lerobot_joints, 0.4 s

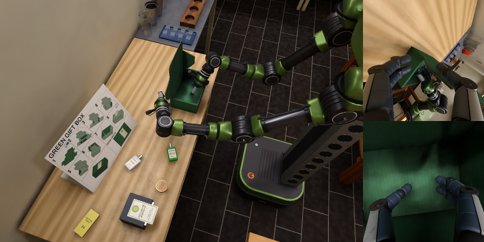R joints -16 29 82 30 -82 103, 687 -16 881, 35 -7 -93, -3 -100 6, 48, tips 0 -33 144, 12 32 147, -12 33 146. L joints 16 50 47 82 -81 115, 778 211 1001, 15 -69 -70, 51 -56 65, 50, tips 0 34 146, 12 -33 147, -12 -33 147. Torso joints 578. Base. Camera 492 935 2089, 14 -51 -85, -95 -30 3
{"right_j1.pos": -15.7, "right_j2.pos": 28.5, "right_j3.pos": 82.2, "right_j4.pos": 29.8, "right_j5.pos": -81.7, "right_j6.pos": 102.7, "right_grip.pos": 38, "right_thumb_x.pos": 0.0, "right_thumb_y.pos": -32.6, "right_thumb_z.pos": 144.4, "right_index_x.pos": 11.5, "right_index_y.pos": 32.5, "right_index_z.pos": 146.6, "right_middle_x.pos": -11.5, "right_middle_y.pos": 33.2, "right_middle_z.pos": 145.5, "left_j1.pos": 16.3, "left_j2.pos": 49.8, "left_j3.pos": 47.5, "left_j4.pos": 81.8, "left_j5.pos": -80.8, "left_j6.pos": 114.6, "left_grip.pos": 40, "left_thumb_x.pos": 0.0, "left_thumb_y.pos": 34.1, "left_thumb_z.pos": 145.6, "left_index_x.pos": 11.5, "left_index_y.pos": -33.3, "left_index_z.pos": 146.6, "left_middle_x.pos": -11.5, "left_middle_y.pos": -32.8, "left_middle_z.pos": 146.7, "t1.pos": 577.7, "forward.pos": 0.0, "left.pos": 0.0, "turn_left.pos": 0.0}

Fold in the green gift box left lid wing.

{"right_j1.pos": -15.7, "right_j2.pos": 28.5, "right_j3.pos": 79.8, "right_j4.pos": 29.4, "right_j5.pos": -80.5, "right_j6.pos": 102.0, "right_grip.pos": 41, "right_thumb_x.pos": 0.0, "right_thumb_y.pos": -35.5, "right_thumb_z.pos": 146.4, "right_index_x.pos": 11.5, "right_index_y.pos": 32.4, "right_index_z.pos": 146.6, "right_middle_x.pos": -11.5, "right_middle_y.pos": 32.9, "right_middle_z.pos": 146.3, "left_j1.pos": 15.7, "left_j2.pos": 50.4, "left_j3.pos": 46.3, "left_j4.pos": 81.8, "left_j5.pos": -80.2, "left_j6.pos": 114.2, "left_grip.pos": 39, "left_thumb_x.pos": 0.0, "left_thumb_y.pos": 34.6, "left_thumb_z.pos": 146.2, "left_index_x.pos": 11.5, "left_index_y.pos": -32.7, "left_index_z.pos": 147.1, "left_middle_x.pos": -11.5, "left_middle_y.pos": -32.7, "left_middle_z.pos": 146.4, "t1.pos": 576.3, "forward.pos": 0.0, "left.pos": -0.1, "turn_left.pos": 0.0}
